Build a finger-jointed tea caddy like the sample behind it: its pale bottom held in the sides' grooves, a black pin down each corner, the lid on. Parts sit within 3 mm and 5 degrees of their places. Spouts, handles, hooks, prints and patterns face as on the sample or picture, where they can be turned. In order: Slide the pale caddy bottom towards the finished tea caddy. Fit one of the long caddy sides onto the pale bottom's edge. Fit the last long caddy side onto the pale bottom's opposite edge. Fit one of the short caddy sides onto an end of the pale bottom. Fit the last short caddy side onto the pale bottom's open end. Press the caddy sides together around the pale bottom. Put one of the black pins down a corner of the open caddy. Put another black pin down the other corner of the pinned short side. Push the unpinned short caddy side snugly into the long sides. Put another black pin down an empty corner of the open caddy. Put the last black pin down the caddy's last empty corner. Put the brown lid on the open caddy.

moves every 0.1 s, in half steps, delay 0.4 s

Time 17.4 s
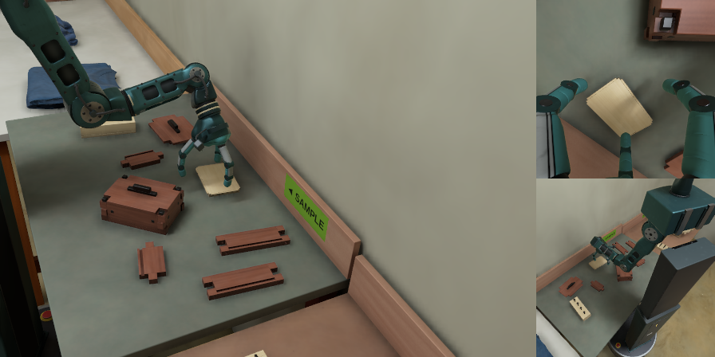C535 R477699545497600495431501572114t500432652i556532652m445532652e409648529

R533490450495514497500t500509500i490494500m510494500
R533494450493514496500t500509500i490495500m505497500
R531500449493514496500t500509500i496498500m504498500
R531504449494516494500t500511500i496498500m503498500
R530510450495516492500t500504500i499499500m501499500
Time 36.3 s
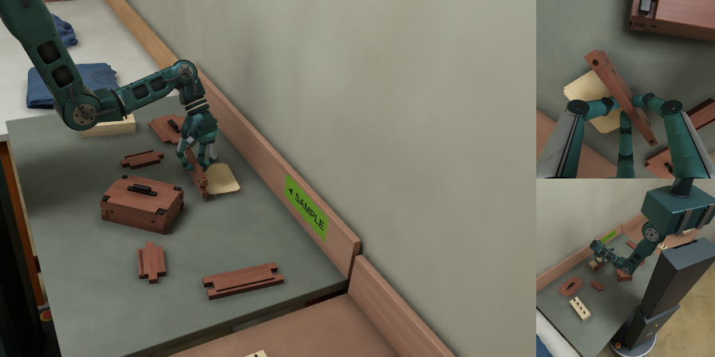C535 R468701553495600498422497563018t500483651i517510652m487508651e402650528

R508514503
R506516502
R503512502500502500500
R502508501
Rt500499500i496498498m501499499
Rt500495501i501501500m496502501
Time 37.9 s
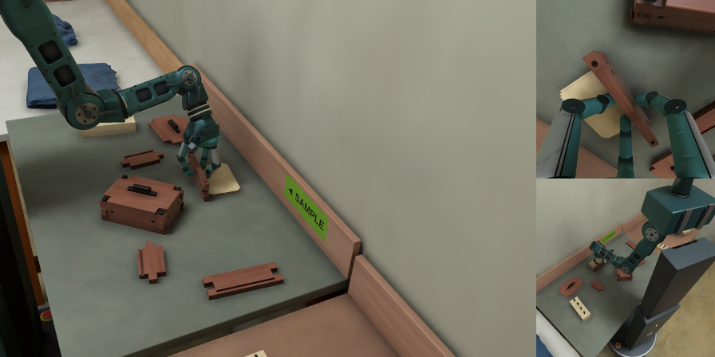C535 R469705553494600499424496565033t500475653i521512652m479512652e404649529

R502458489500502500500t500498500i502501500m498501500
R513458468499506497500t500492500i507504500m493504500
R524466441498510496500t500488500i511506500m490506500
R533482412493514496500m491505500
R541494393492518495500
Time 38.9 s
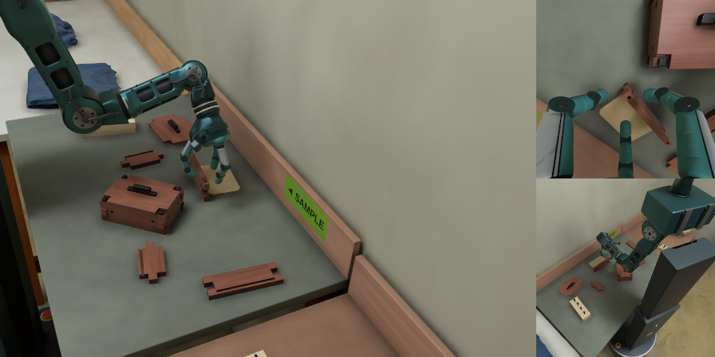C535 R478695530498600495434503575061t500461653i534519652m467519652e406649524

R540520383491520492500
R540520383491518492500
R540520383493518493500
R541520386493518493500
R537518395494518491500
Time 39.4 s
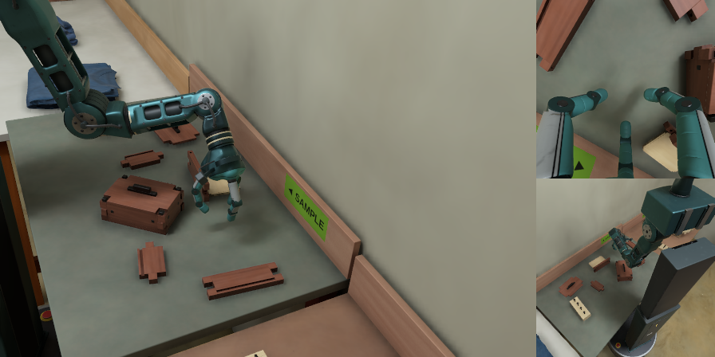C535 R489699498503599489449511585061t500461653i534520652m466519652e413648516

R530514421494514491500
R519510448494510494500
R510504478
hold
R499500502
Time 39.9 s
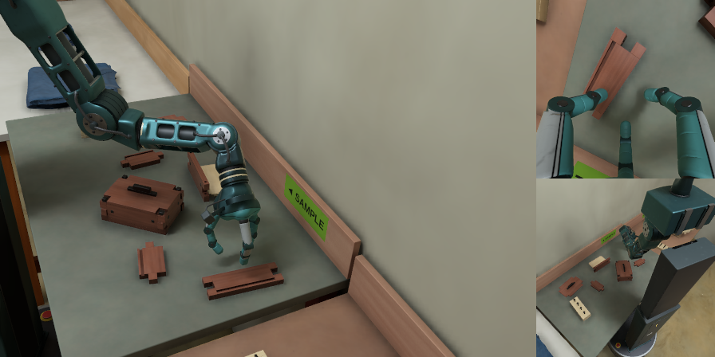C535 R498704470506598483464518591061t500461653i534520652m466519652e423642508

hold
hold
hold
R502508501
R500514500
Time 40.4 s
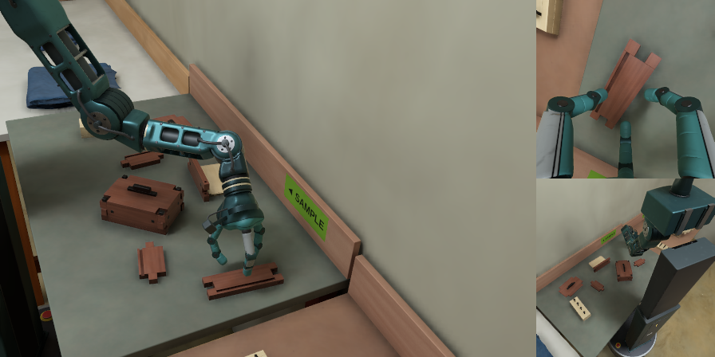C535 R499704467507598481466520592061t500461653i534520652m466519652e425641507

R499520502
R497524501
R500524500
R500520500
R500514500
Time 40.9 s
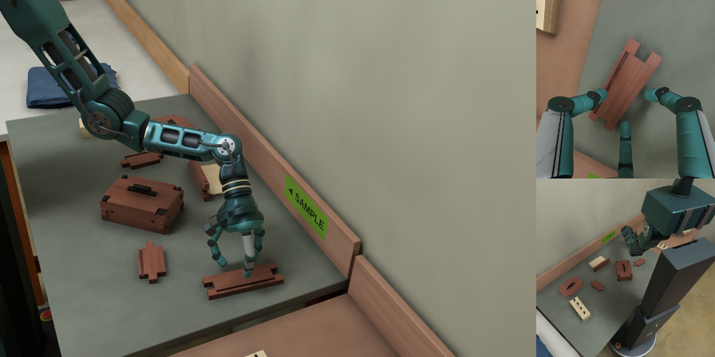C535 R499707467507598481466520592061t500461653i534520652m466519652e426641507

R500510500
hold
hold
Rt500503500i498499500m502499500
Rt500509500i493496500m507496500
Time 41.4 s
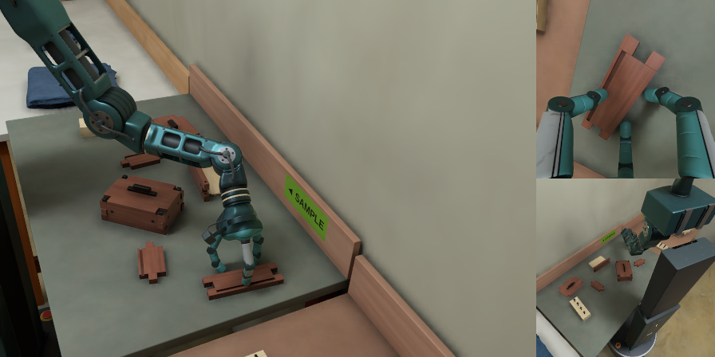C535 R499711467507598481465520592061t500461653i534520652m466519652e427640506

hold
Rt500504499i495497499m505497499
Rt500507498i492495498m509495498
Rt500507498i492495498
Rm507496498
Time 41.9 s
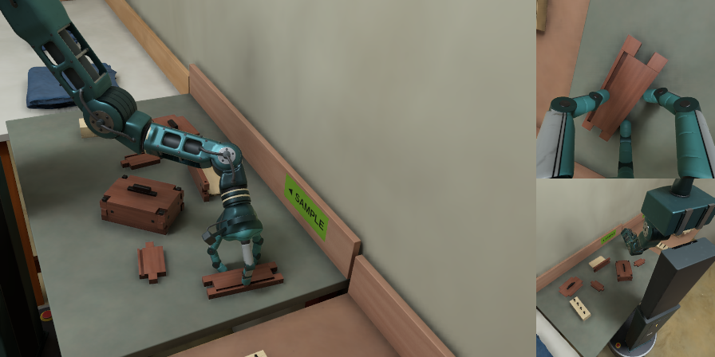C535 R499711467507598481466520592053t500466653i531518653m470517653e427640506

Rt500507498
hold
R500502500
R500498500
R500492500
R500482500502504497500
R500472500505510492500
R498466499509524482500
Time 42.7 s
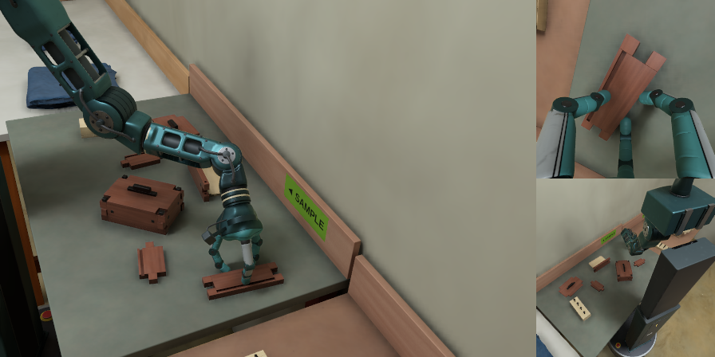C535 R499711467507598481465520592046t500466653i526515652m474515652e427640506

R499462497516538472500
R499462497524550463500
R498466496532556459500
R498470496536558459500
R498474496539558461500
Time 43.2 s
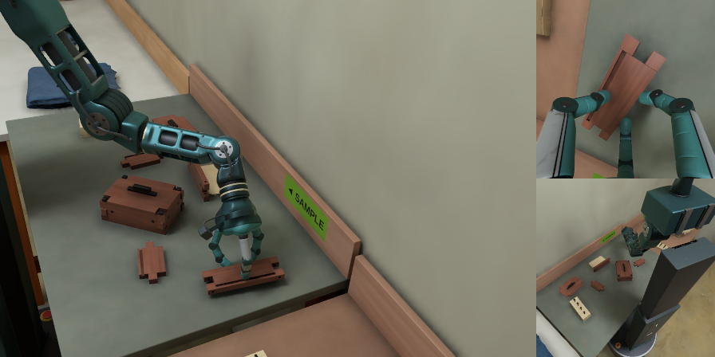C535 R499705468514598485479518596046t500466653i526515652m474515652e423642506

R499480497544556462500
R498486499547554464500
R499492497552550467500
R499500497556548469500
R499508497558544469500
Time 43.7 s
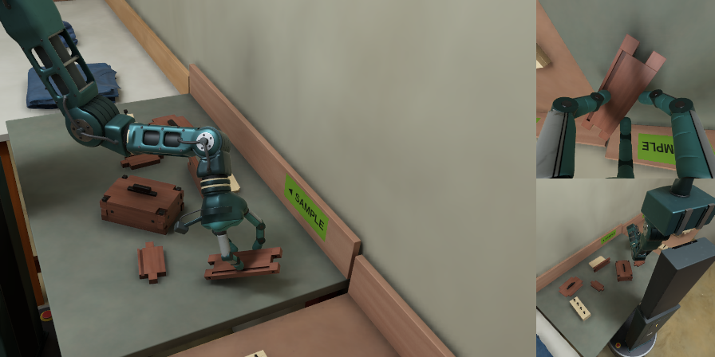C535 R500697467545589499530486594046t500466653i526515652m474515652e416646504

R499514497560542470500
R497518498561538473500
R499516497559532476500
R500514500545522482500
R500510500532514487500
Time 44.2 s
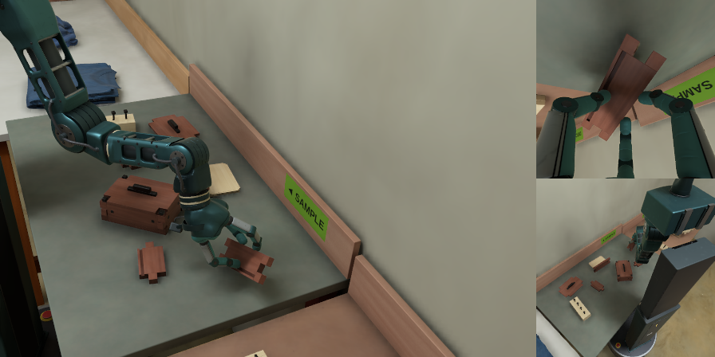C535 R501696467572568512553435554046t500466653i526515652m474515652e409647500

R500506500516506494500
hold
hold
hold
hold
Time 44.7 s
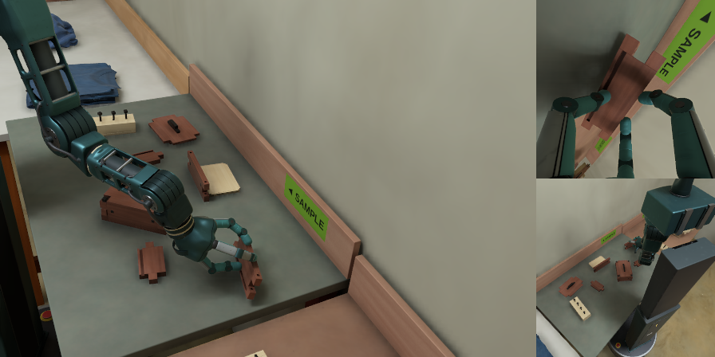C535 R501700467586548519547412510046t500466653i526515652m474515652e407648497

R500506500499500502500
R500514500
R502520501501500503500
R502520501
R500516500499500502500
R498514499
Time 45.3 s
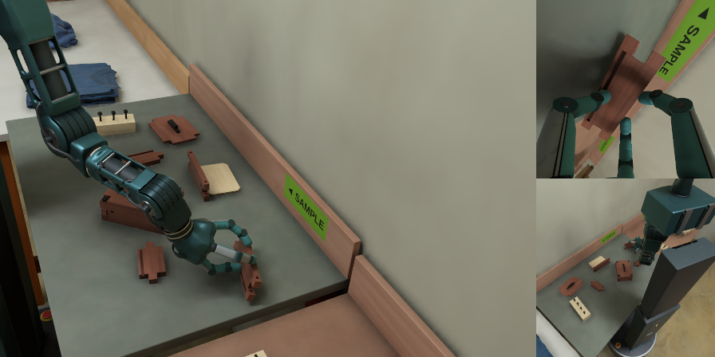C535 R501701467586548519547413510046t500466653i526515652m474515652e407647496

R497514501t500505498i499499499m502499499
Rt500499499i503502500m496502500
Rt500496500i507504501m493504501
Rt500495501i507504501m493504501
Rt500495501i506503501m494504501
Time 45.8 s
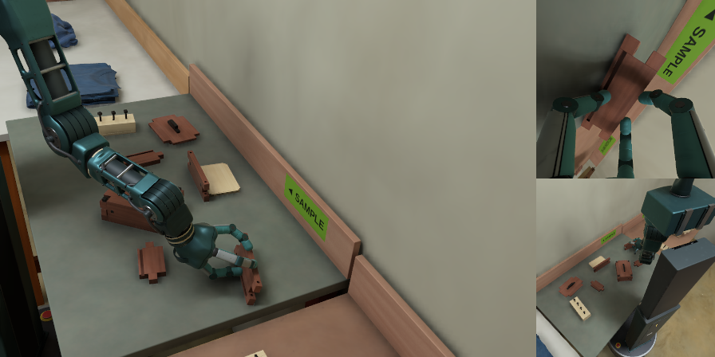C535 R501703466586548519547412510046t500466653i526515652m474515652e409647495

Rt500496501i504503501
Rt500495500m497502500
Ri502501500m498501500
Rt500494501
R496504502
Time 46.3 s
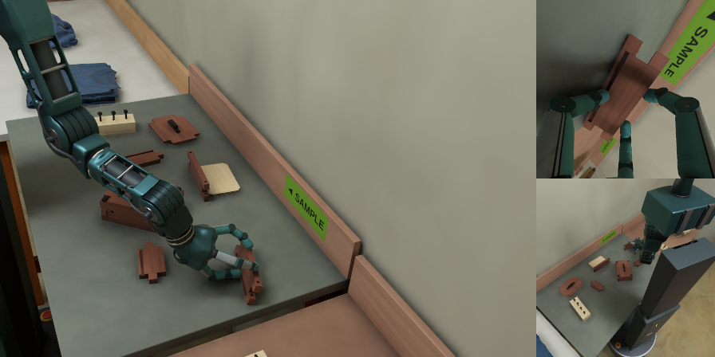C535 R501704466585549518548413510059t500464652i534519653m466519652e409647495

R494504501t500500501i496498499m503498499
R493502500t500507499i491495498m508495498
R489500498
R485500497t500499500i501501501m499500501
R485500497
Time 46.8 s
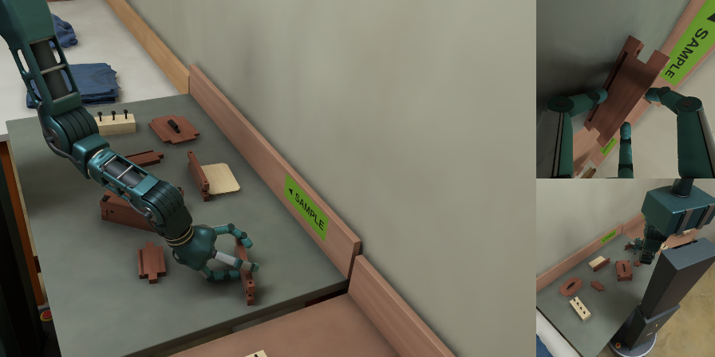C535 R501705466585550519548413510064t500460653i535520652m465520652e408647496

R488498497
R489500498i502501500
R494500498
hold
hold
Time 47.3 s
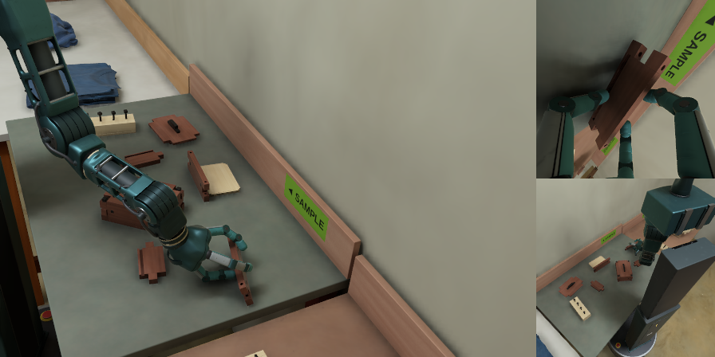C535 R498705466585550519548413511059t500462652i533519653m467519652e406648497

hold
R500498500
R500494500
R497486501
R493480500i498499500m503499500
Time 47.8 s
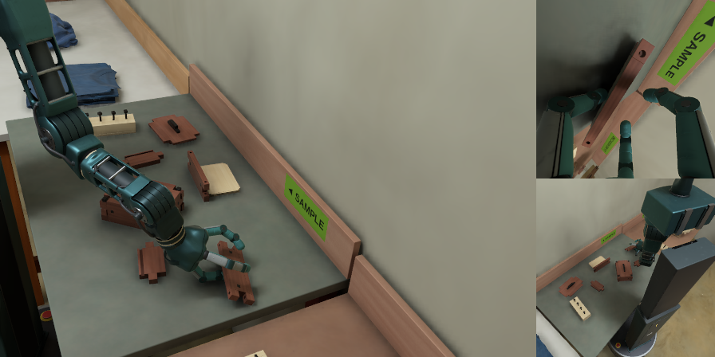C535 R497705466585550519548413510060t500461653i533519652m467519653e405648497

R491472499491494503500i493496500m507496500
R492466497476486508500t500501500i495497500m504498500
R498466499460474514500t500506499i496498499m504498499
R503468502446464520500t500509498i495497498m506497498
R509472501440456523500i495497498
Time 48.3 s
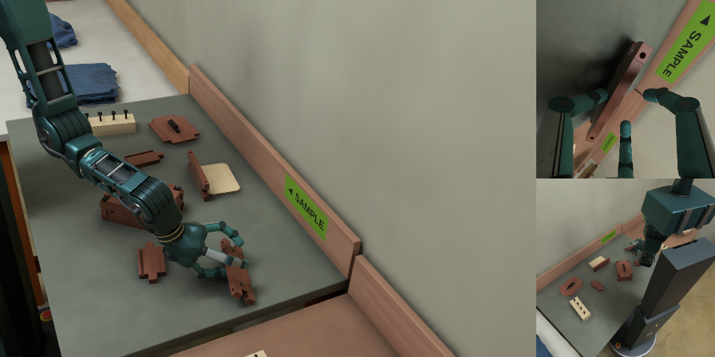C535 R496701465584551519549414513057t500461653i531518652m469518653e404649498

R511476502439450525500t500505499i495497498m505497498
R512482503441444524500t500501502i499500502m501500502
R512486503445440526500t500501502i500500502m500500502
R513492502449438527500t500502501i500500502
R515496503454434527500i498499500m502499500
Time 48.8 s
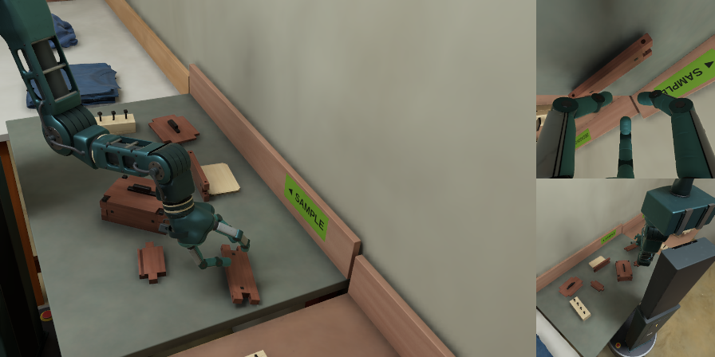C535 R496693465567573515548442565039t500470651i524514650m477513651e408648500

R514500504458432528500t500505498i493496497m507496497
R512502503462430530500t500501500i499499500m502499500
R514504504468428531500i501501501m498501501
R512508503472428532500t500499501
R512512503478428531500
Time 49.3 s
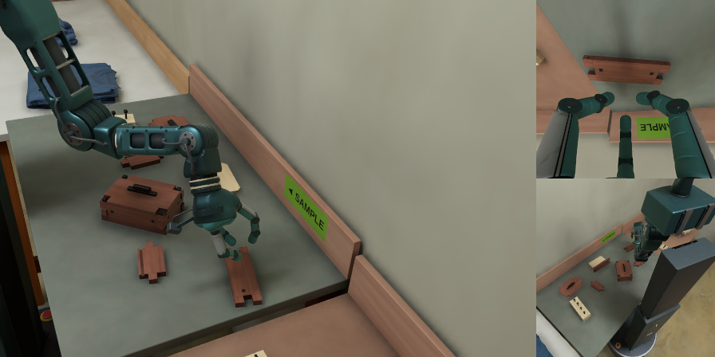C535 R499692466539592510507487599034t500473652i522512652m479512652e416645502

R512512503483432530500
R509510501489448524500
R504506501495466516500
R502502501497482508500
hold
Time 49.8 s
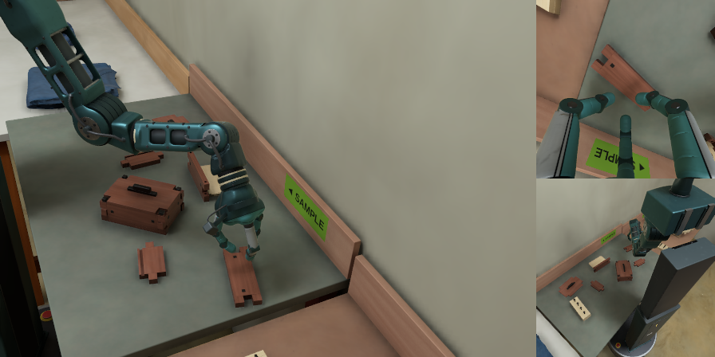C535 R501694467507600502446502584036t500473652i522513653m477513653e425641501

R500500500
hold
hold
R500506500t500495500i505503500m495503500
R502510501t500489500i510506500m490506500
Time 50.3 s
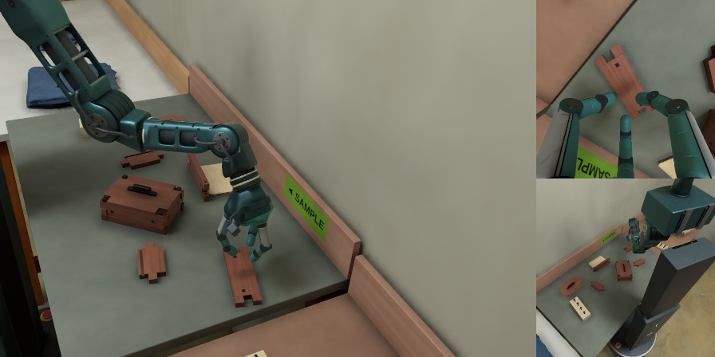C535 R502695467500600499433500574036t500473652i522513653m477513653e427639500

R502512501t500485500i514508500m487508500
R502512501501500498500t500483500i516509500m485509500
R502514501t500483500i516509500m484509500
R502514501t500486500i513507500m487507500
R504514501t500492500
R502514501
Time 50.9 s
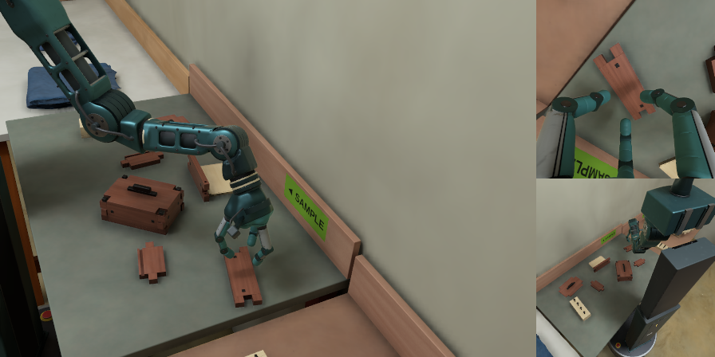C535 R502697467500600499433500574061t500460653i533519653m467519653e427639500

R502514501
R502514501
R502512501
R502512501
hold
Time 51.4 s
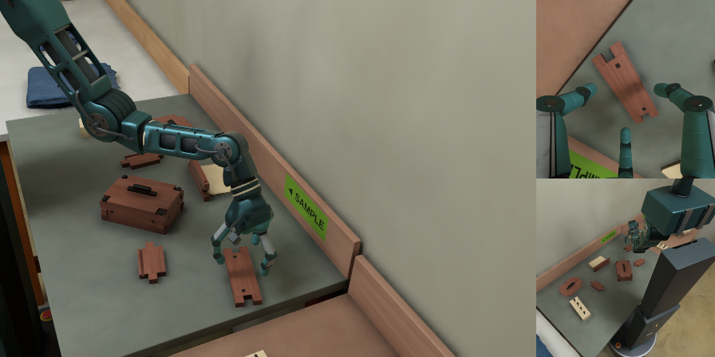C535 R502701467500600500433500574094t500445653i548528653m452528653e428639500

hold
hold
hold
hold
R500508500
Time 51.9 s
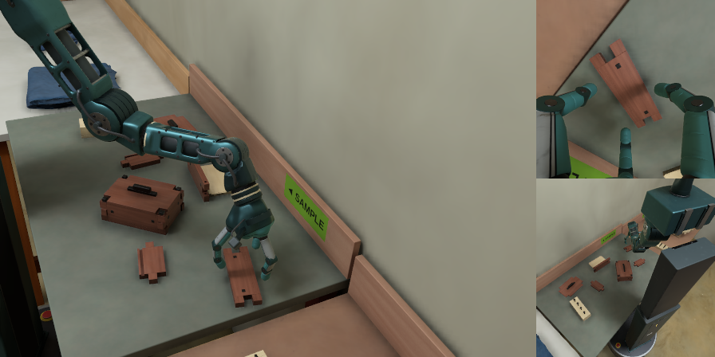C535 R503704467500600500433500574094t500444653i548528653m452528653e428638500

R500516500
R501524498500498500500
R501528498
R500528500
R500524500
R500516500
R500510500
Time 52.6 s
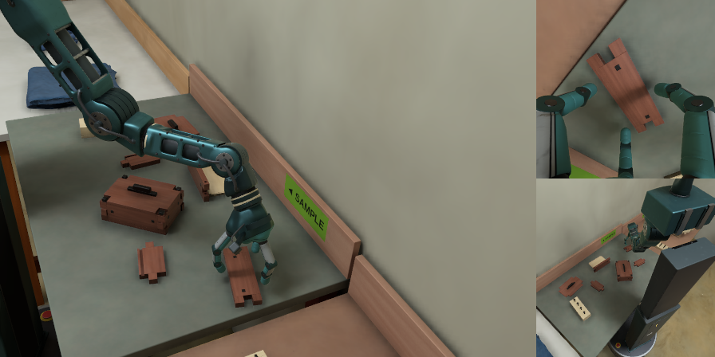C535 R503708467500600500432500573094t500444653i548528653m452528653e429637500

hold
hold
hold
Rt500506500i495497500m504498500
Rt500511500i491495500m509495500
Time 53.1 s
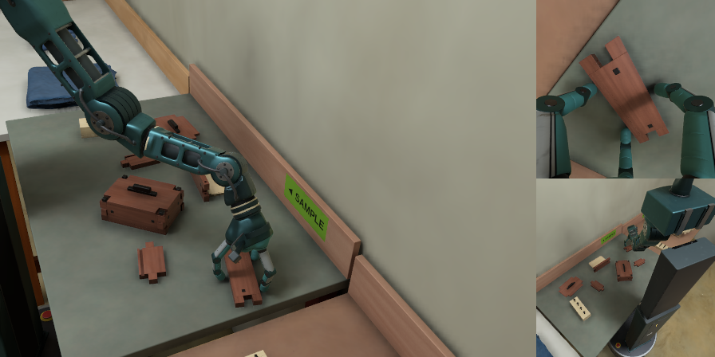C535 R503712467500600500432500573094t500444653i548528653m452528653e430637499

Rt500502500i499499500m501499500
Rt500504499i494497499m506497499
Rt500502500i498499500m502499500
Rt500505500i496497500m504497500
Rt500501500i498499500m502499500
Rt500504499i493496499m506496499
Rt500507499i488493498m510494498
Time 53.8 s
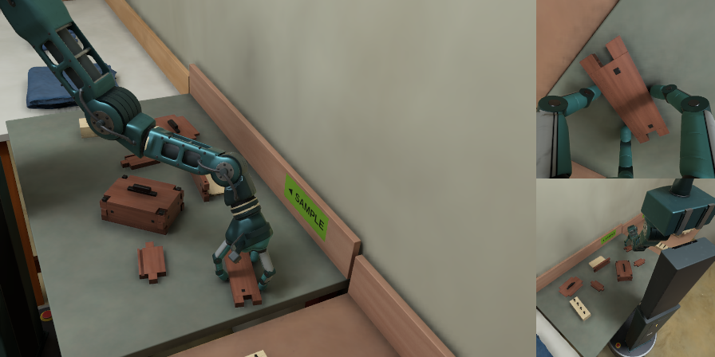C535 R503712467500600500432500573079t500452652i541524652m458524653e430637499

Rt500508499i487493498m511494498
Rt500509499i486492498m512493498
hold
Rm510494498
Rt500504499i489493498m506496499
Rt500502499i491495498m504498499
R500498500t500499500i493496499m501500500
R500494500i494497499
R499488502499508497500t500501500i493496499m502499500
R498480503500522493500t500504500i489494499m506497499
R493478510500542488500t500505499i488493498m507496498
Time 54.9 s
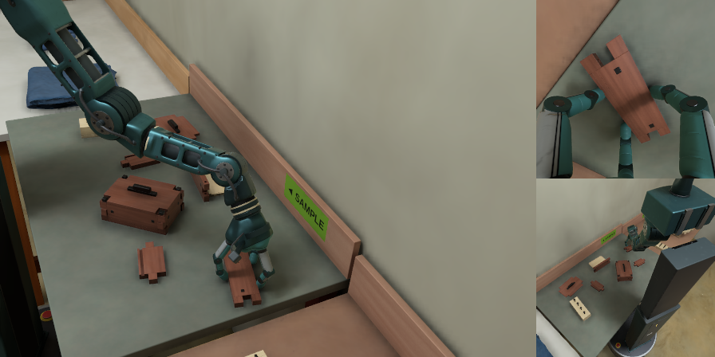C535 R503712467500600500432500573072t500458652i542524653m463521652e430637499

R490478512499560483500t500504499m507497498
R489480517500572478500t500502499i491495498m504498499
R489482517504578476500t500501500i492496499m502500500
R489484517507580474500t500500501i493496499m501500500
R489486517510580473500t500501500i491495499m503499500
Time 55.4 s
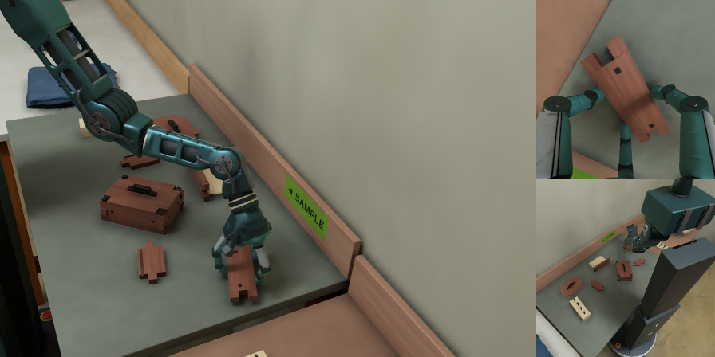C535 R502708468506600499449504586071t500458652i542524653m464521652e426640503

R491486518515578474500t500502500m504499500
R489488517519578474500t500502499m504499499
R489490517522576474500i492496499m503499499
R489490517524576475500t500501499i493496499m502500499
R491490518527576477500t500501500m503500500
